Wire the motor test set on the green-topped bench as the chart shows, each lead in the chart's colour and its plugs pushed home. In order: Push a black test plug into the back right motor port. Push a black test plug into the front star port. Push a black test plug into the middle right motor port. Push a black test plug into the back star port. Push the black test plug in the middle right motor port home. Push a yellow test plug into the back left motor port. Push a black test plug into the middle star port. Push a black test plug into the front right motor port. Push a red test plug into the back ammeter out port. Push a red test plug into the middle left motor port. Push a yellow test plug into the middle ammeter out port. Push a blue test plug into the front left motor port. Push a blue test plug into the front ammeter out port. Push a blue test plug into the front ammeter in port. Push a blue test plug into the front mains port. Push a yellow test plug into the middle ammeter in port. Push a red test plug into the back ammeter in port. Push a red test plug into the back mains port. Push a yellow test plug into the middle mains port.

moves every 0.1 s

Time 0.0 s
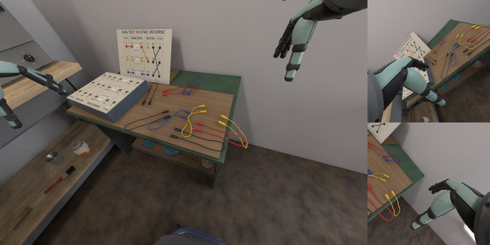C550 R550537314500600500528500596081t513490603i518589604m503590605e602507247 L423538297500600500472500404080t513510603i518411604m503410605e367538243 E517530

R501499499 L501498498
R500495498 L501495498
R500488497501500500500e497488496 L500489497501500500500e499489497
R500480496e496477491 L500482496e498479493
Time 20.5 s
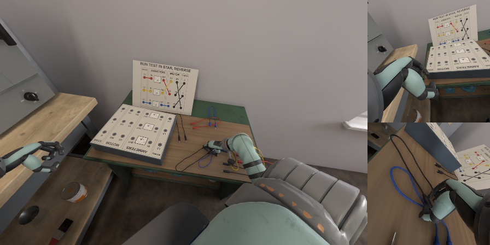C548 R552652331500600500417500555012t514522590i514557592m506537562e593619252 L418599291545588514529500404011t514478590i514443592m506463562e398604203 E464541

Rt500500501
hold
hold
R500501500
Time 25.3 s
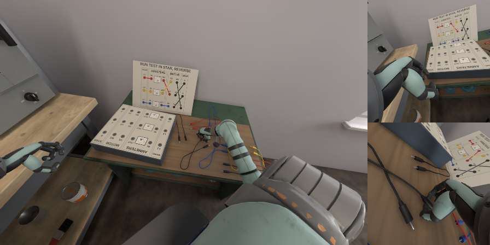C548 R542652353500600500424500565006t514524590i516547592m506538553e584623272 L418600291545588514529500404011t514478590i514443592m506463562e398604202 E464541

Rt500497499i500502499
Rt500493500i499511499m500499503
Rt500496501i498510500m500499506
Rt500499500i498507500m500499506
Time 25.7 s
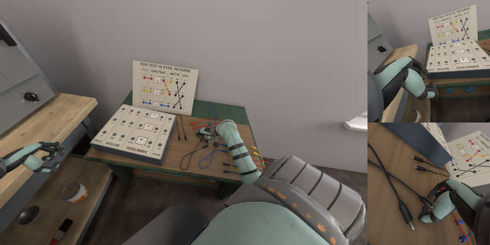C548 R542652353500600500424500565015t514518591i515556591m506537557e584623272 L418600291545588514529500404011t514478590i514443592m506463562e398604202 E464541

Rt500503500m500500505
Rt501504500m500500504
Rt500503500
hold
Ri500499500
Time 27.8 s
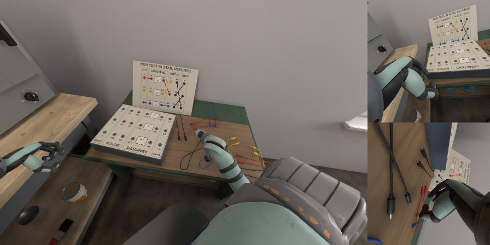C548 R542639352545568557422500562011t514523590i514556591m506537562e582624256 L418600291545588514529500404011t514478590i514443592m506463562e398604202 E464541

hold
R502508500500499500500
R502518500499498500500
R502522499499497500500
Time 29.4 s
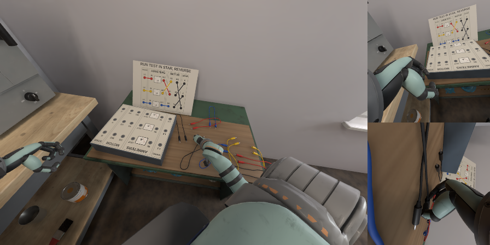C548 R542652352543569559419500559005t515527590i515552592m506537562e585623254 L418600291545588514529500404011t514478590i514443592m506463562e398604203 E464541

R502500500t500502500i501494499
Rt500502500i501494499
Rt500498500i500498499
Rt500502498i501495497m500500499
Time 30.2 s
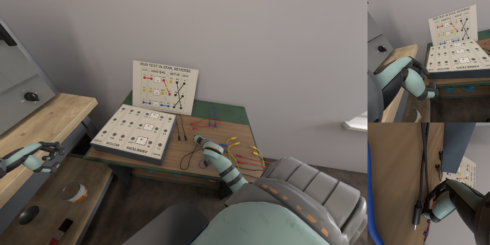C548 R542652352543569559419500559002t515528589i515549591m506537559e585623254 L418600291545588514529500404011t514478590i514443592m506463562e398604202 E464541

hold
Rm500500497
hold
hold
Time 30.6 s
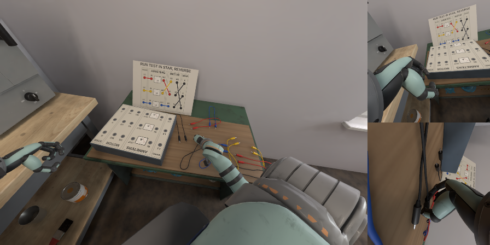C548 R542652352543569559419500559001t515529589i517549592m506537556e585623254 L418600291545588514529500404011t514478590i514443592m506463562e398604203 E464541

Ri500489495m500500498
hold
hold
Rm500501499
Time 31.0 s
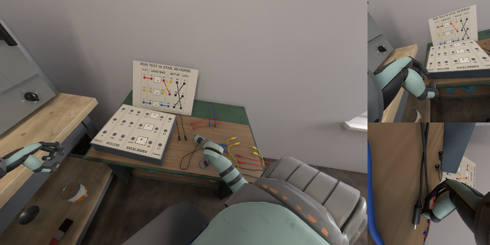C548 R542652352543569559419500559002t515528590i515548592m506537554e585623254 L418600291545588514529500404011t514478590i514443592m506463562e398604203 E464541

hold
R501493499
R500481499499500501500
R494467500496500503500t501507497i501493496m500500499
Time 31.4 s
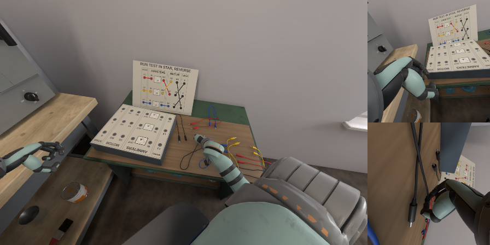C548 R542648352542569558419500559002t515528590i515548592m506538553e585623255 L418599291545588514529500404011t514478590i514443592m506463562e398604202 E464541

R485456499491499506500t501504498i501496497
R477449499487498509500t501505498i501495497
R474447499485497511500t501506497i501494496
R471448499484497511500t501507497i501493497
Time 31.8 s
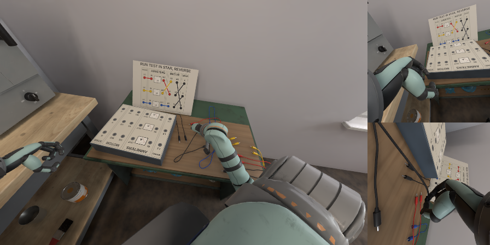C548 R532628351531583546417500556002t515528590i515548592m506538552e577626269 L418600291545588514529500404011t514478590i514443592m506463562e398604203 E464541

R467451498483497511500t501508496i501492496
R460462497483497511500t501509496
R451480497483497511500i502491495
R445492496482497511500t502511495
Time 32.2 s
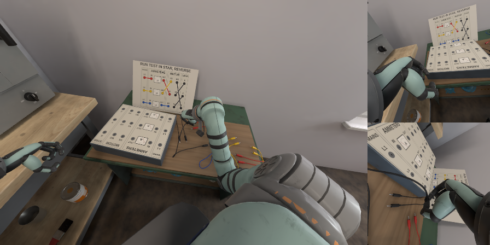C548 R514614349514596523415500552002t515528590i515547592m506538552e556625289 L418600291545588514529500404011t514478590i514443592m506463562e398604202 E464541

R443496495482496511500t502510496i502492496e468490525
R444497495482497511500t502511495i501491495e477488524
R444498496482497511500e475488519
R444498496482497511500e478486518
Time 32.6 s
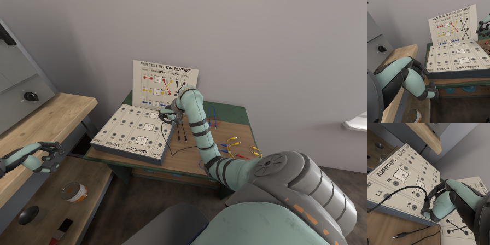C548 R488613346499600496412501548002t515528590i515547592m506538552e544620299 L418599290545588514529500404011t514478590i514443592m506463562e398604202 E464541

R444498495482497511500t502510495e477486516
R444499495483497511500e477486515
R443499495483497511500e478485515
R444499496482497510500e475483513
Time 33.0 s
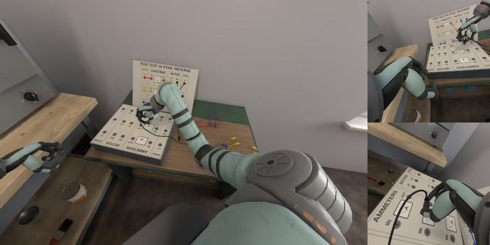C548 R462613343486594468410501543002t515528590i515547592m506538552e534613307 L418599290545588514529500404011t514478590i514443592m506463562e398604202 E464541

R444500496482498510500e474480513
R445502495482498510500e476478513
R449505495483498510500e477476513
R458512497486499508500e480479511
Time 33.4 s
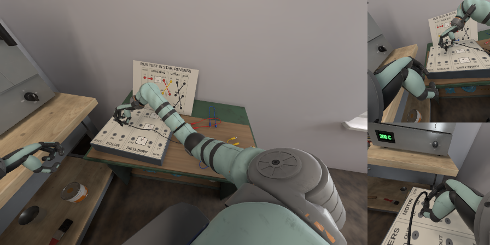C548 R437614341477578442408501538001t515528590i515547592m506538552e523603313 L418600290545588514529500404011t514478590i514443592m506463562e398604202 E464541

R471521499490500506500e483484506
R482524499493500505500e485490500
R489519499495500504500e486493498
R495512499497501502500
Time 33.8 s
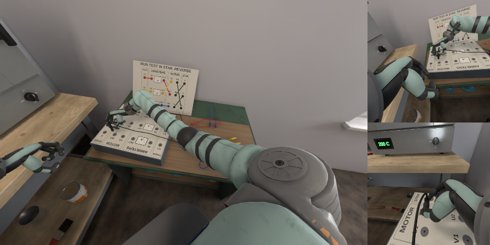C548 R427623340473567431407500536001t515528590i516547592m506538552e516597314 L418600290545588514529500404011t514478590i514443592m506463562e398604202 E464541

R498505499
Rt501509495i501492496
Rt501506497i501495498
Rt501505497i501496499
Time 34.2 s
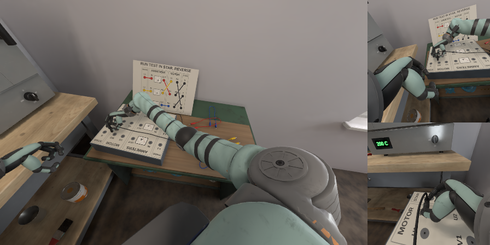C548 R426625340472567431407500537002t515528590i515547592m506538552e515597314 L418599290545588514529500404011t514478590i514443592m506463562e398604202 E464541

hold
R502498500
R502498501
hold
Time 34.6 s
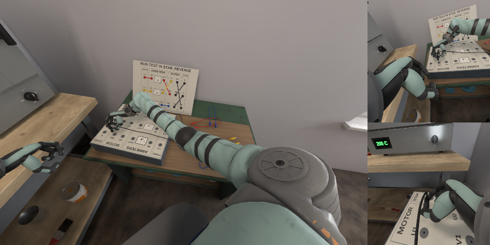C548 R426625340472567431407500537002t515528590i516548593m506538552e515597314 L418599290545588514529500404011t514478590i514443592m506463562e398604202 E464541

hold
R502498499
hold
hold
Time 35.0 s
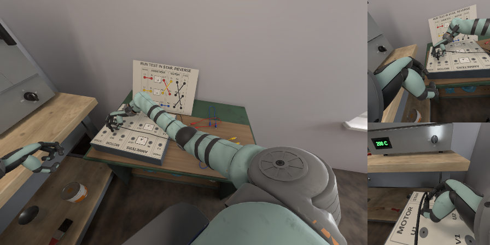C548 R427625340472567431407500537002t515528590i516548593m506538552e515597314 L418599290545588514529500404011t514478590i514443592m506463562e398604202 E464541

hold
R501499498501500499500
R502500497502500497500
R502502498
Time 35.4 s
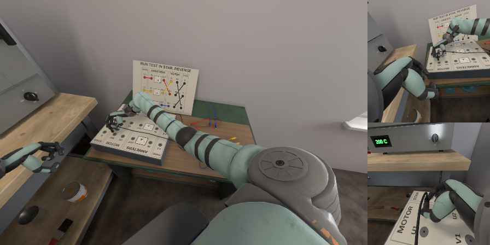C548 R427625340474569432407502537002t515528590i516548593m506538552e516597314 L418599290545588514529500404011t514478590i514443592m506463562e398604202 E464541

R502503499
R501503499
R501503499
R501503499
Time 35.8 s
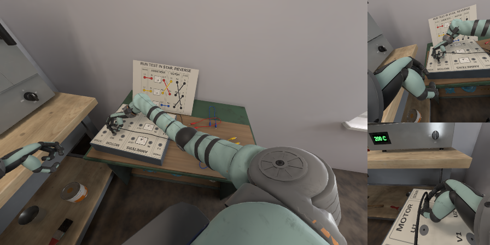C548 R427627340474569432407502537002t515528590i516548593m506538552e515597314 L418599290545588514529500404011t514478590i514443592m506463562e398604202 E464541

R502502499
R502501499t501506498i500495497m500500501
Rt501507497i501494496
Rt501508497i501492496
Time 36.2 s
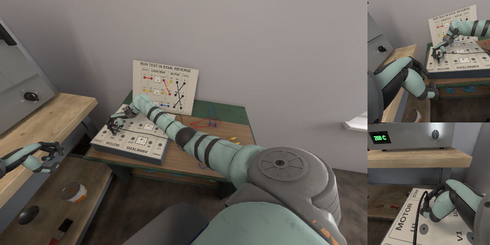C548 R427628340474569432407502537002t516528590i515548592m506538553e515597314 L418599290545588514529500404011t514478590i514443592m506463562e398604202 E464541

Rt501509497i502492496
Rt501510496i502491495
Ri502490494
R501500499t500510495
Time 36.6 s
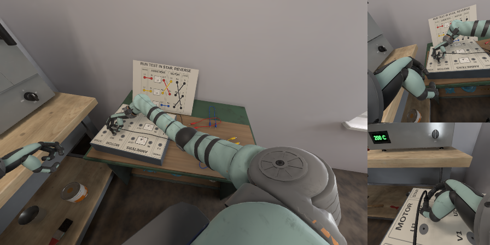C548 R427628340474569432407502537002t517528590i517548593m506538553e515597314 L418599290545588514529500404011t514478590i514443592m506463562e398604202 E464541

Ri500489493
Rt500513494i501487492
R501500499t502517490i501482487
R502500499t503518490
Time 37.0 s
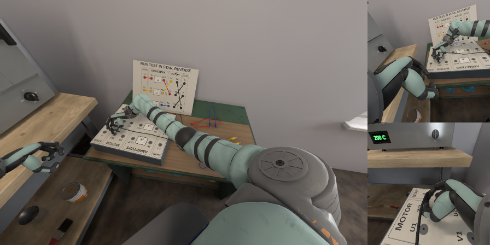C548 R427628340474569432407502537002t515528590i517548592m506538553e515597314 L418599290545588514529500404011t514478590i514443592m506463562e398604202 E464541

R503502498t503519489
R503503498
hold
hold
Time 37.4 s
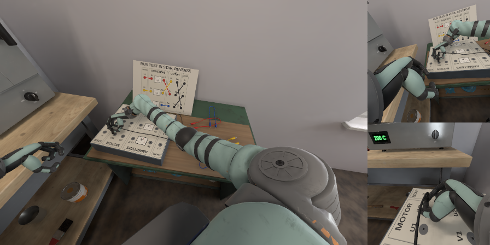C548 R427628340474569432407501537002t516528590i515548592m506538553e515597314 L418599290545588514529500404011t514478590i514443592m506463562e398604202 E464541

hold
R502500498t502517490i504484489
R502497498t501515492i503485491
R502494499t501514493i503486492
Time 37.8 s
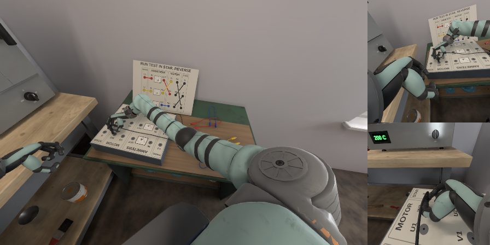C548 R427628340474569432407502537002t516528590i515548593m506538553e515598313 L418599290545588514529500404011t514478590i514443592m506463562e398604202 E464541

R502491499t501511494i503488493m500500499
R502492499t500507497i501492496
Rt500505498i501494497
hold
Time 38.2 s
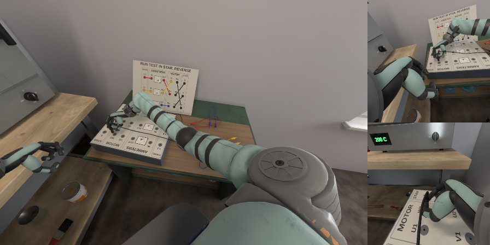C548 R427626340474569432407502537002t516528591i515548593m506538552e516598314 L418599290545588514529500404011t514478590i514443592m506463562e398604202 E464541

hold
hold
R501498499499500499500
R501498500499500498500
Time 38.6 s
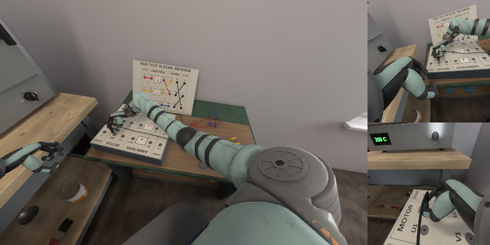C548 R427626340475569432407503537002t516528591i515548593m506538552e515597314 L418599290545588514529500404011t514478590i514443592m506463562e398604202 E464541

R501501500500500498500
R501503499
R501503499
R502503499
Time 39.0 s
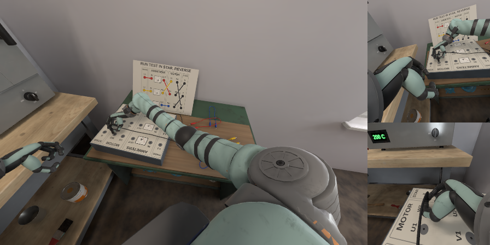C548 R427628340476569432407505537002t516528591i515548593m506538552e515596314 L418599290545588514529500404011t514478590i514443592m506463562e398604202 E464541

hold
hold
hold
Rm500500501
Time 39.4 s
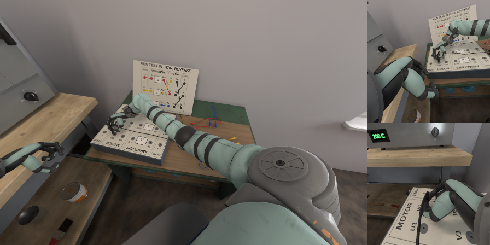C548 R427628340476569432407505537002t516528591i515548593m506538552e515597314 L418599290545588514529500404011t514478590i514443592m506463562e398604202 E464541

hold
Rt500506497i501494496
R501499499t500507496i502492495
Rt500511494i502489493
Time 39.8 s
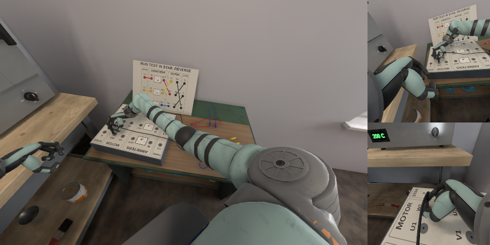C548 R427628340476569432407505537002t516528590i515548593m506538553e515596314 L418599290545588514529500404011t514478590i514443592m506463562e398604202 E464541

R502500499t500509496i502491495
R502501499i500490494
R502501499t501510496
Rt502512494i501488492
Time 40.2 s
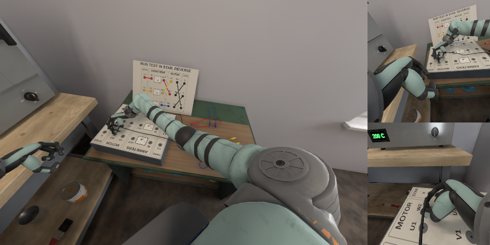C548 R427629340476569432407504537002t515528590i515548592m506538553e515596314 L418599290545588514529500404011t514478590i514443592m506463562e398604202 E464541

Rt502514493i503486491
Rt502516491i503485490
Rt502517490i504483489
Rt502519489i504482487
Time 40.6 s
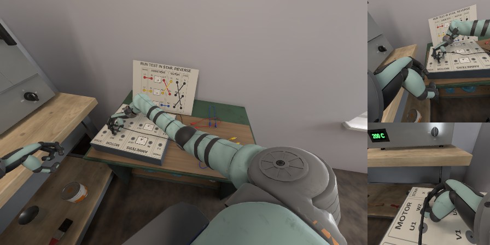C548 R427629340476569432407504537002t515528590i516548592m506538553e515597314 L418599290545588514529500404011t514478590i514443592m506463562e398604202 E464541

hold
hold
R502504498
R503506498
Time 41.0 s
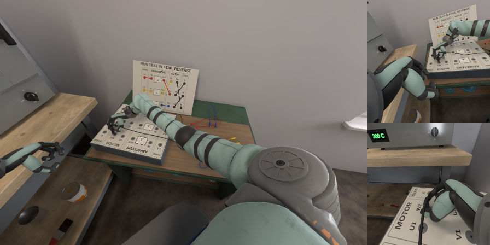C548 R427629340476569432407504537002t515528590i516548592m506538553e515596314 L418599290545588514529500404011t514478590i514443592m506463562e398604202 E464541

R503508498
R503508497
R502508496
R500507496
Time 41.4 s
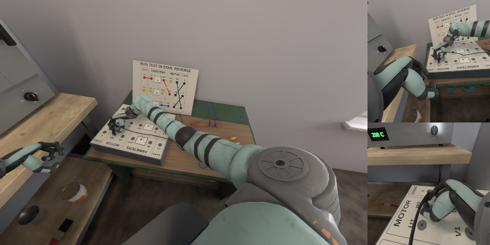C548 R428631341475569432407504537002t515528591i516547590m506538553e514597314 L418599290545588514529500404011t514478590i514443592m506463562e398604202 E464541

R499506496t502520488i503484491
hold
R500502498i502489494
Rt502514491i503487492
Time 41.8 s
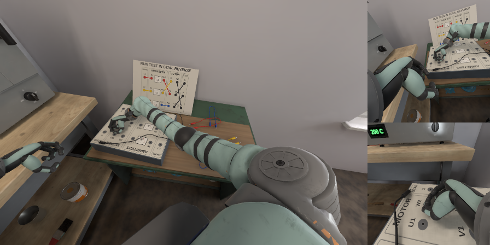C548 R427633340476569432407505537000t515534588i517541589m506538553e514597313 L418599290545588514529500404011t514478590i514443592m506463562e398604202 E464541

R502497500
R502496500t502515491i503486491
Rt502516490i503486490
Rt502517489
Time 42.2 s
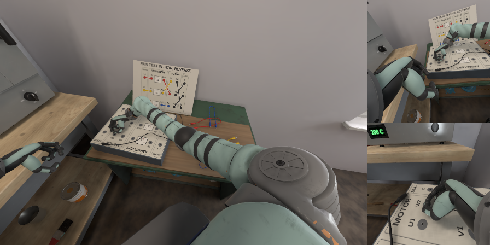C548 R427633340476569432407505537000t515534589i517540590m506538553e514597314 L418599290545588514529500404011t514478590i514443592m506463562e398604202 E464541

Rt502514492i503489492m500501498
Rt502510494i502492494m500500498
Rt501506495i501496496m500499500
R501498498t501496499i500507500m500497504
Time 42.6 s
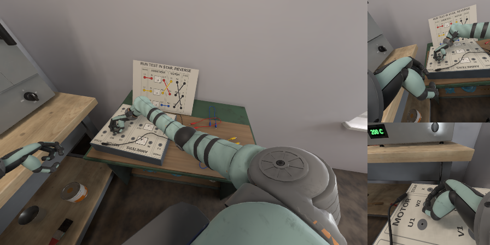C548 R427633340476569432407505537000t514534589i516541590m506538552e514597313 L418599290545588514529500404011t514478590i514443592m506463562e398604202 E464541

Rt500488501i499516502m500497507
R501498499t499487502i498516503m499500509
Rt499491501
Ri499503500
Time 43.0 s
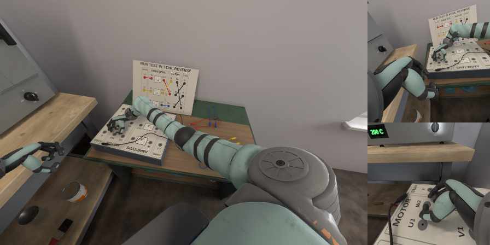C548 R427633340476569432407505537011t514522590i515557592m505536561e514597313 L418599290545588514529500404011t514478590i514443592m506463562e398604202 E464541

Rm500501502
R501498499t501500500
R500498498i500499500
Rt500501500
hold
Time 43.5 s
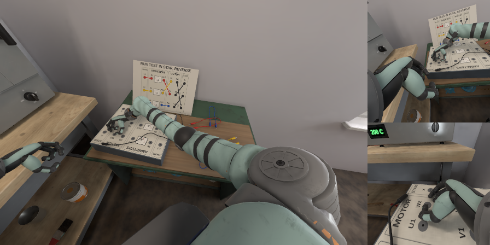C548 R427633340476569432407505537012t514522590i515556592m505537563e514596313 L418599290545588514529500404011t514478590i514443592m506463562e398604202 E464541

hold
R501497499t500501500i500499500
R501496499
R502494499
R502493499
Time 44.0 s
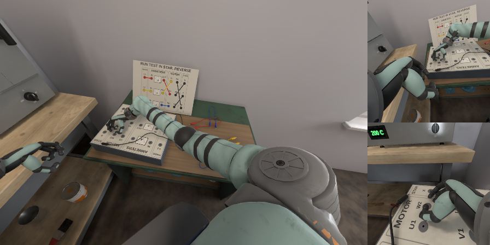C548 R427632340476569432407505537011t514523590i515556592m505537563e514597313 L418599290545588514529500404011t514478590i514443592m506463562e398604202 E464541

R501492499
R501493499
R502495499
hold
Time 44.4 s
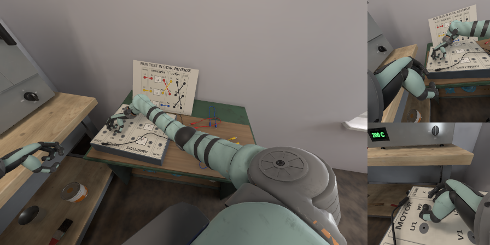C548 R427629340476569432407505537011t514523590i515556592m505537563e514597314 L418599290545588514529500404011t514478590i514443592m506463562e398604202 E464541

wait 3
R501498499
hold
hold
Rt500499500i499501500 L503500504500502505500
L506503509500504511500
R502498499 L509505513501506516500
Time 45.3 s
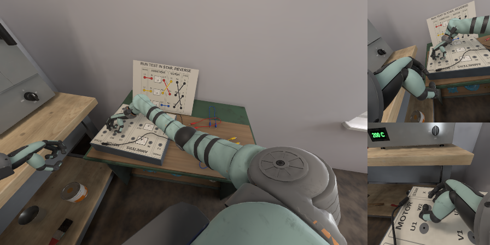C548 R427629340476569432407505537011t514523590i514556592m505537563e514597314 L419601292538592512526502404011t514478590i514443592m506463562e398604205 E464541

L510506516502508521500
L511508518502508523500
R501496499 L512509519503508524500
R501486499 L512509519505507525500
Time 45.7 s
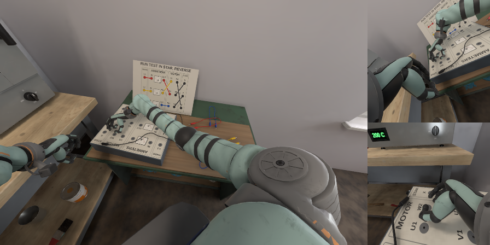C548 R427629339476569432407505537012t514522590i514557592m505537563e515597314 L422605300507599512512512401011t514478590i514443592m506463562e401604213 E464541

R504475499 L512509519506507525500
R514467498502502500500 L512510519507506524500
R527464497503504499500 L512511518508505524500
R541471496503506499500 L512511517509505523500
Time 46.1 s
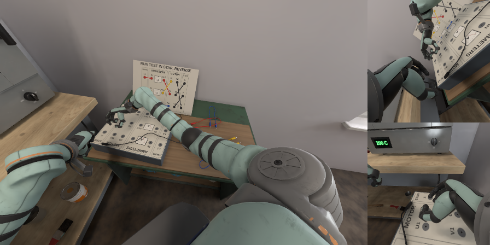C548 R431618339475571434408504540012t514522590i514557592m505537563e523601315 L425609308476595521498521402011t514478590i514443592m506463562e406606218 E464541

R550479495504506499500 L511511517509504521500
R554483495504506499500 L509515517508503517500
R554485495504506498500 L508520515507502512500
R554485494504506498500e546507498 L506519511505502508500
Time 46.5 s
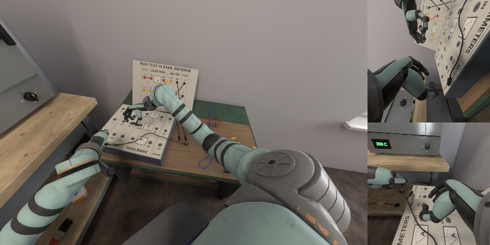C548 R455609338469577444414502551012t514522590i514557592m505537563e545608315 L429617318450579535484531406011t514478590i514443592m506463562e409608220 E464541

R554484494503506498500e546503497 L504516508502501504500
R554484495503506497500e547498498 L502509503
R553484495503506497500e547494497
R553484495504506497500e548492494 L500499499
